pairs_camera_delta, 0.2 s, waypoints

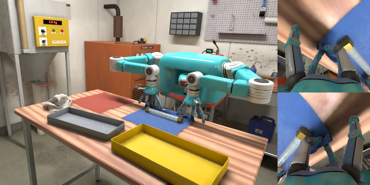R 69 78 1246, -4 96 28, 61 -19 77, 0, tips 0 -11 122, 80 0 120, 0 1 123, -83 0 118. L 277 133 1092, -4 96 29, -62 20 -76, 0, tips 0 7 121, 75 0 122, 0 -5 119, -76 0 122. Base. Camera 450, 4 -96 -28

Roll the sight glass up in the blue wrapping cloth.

R: position x=-9 y=-18 z=-17 rotation rx=+0.9 ry=+0.2 rz=-0.7 thumb thumb_x=+0 thumb_y=+22 thumb_z=-15 index index_x=-3 index_y=+0 index_z=+1 middle middle_x=+0 middle_y=-31 middle_z=-30 ring ring_x=+3 ring_y=+0 ring_z=+2 | L: position x=-8 y=-17 z=-16 rotation rx=+0.9 ry=+0.2 rz=-0.7 thumb thumb_x=+0 thumb_y=-19 thumb_z=-14 index index_x=+0 index_y=+0 index_z=+0 middle middle_x=+0 middle_y=+23 middle_z=-18 | base forward=+0 left=+0 turn_left=+0.0
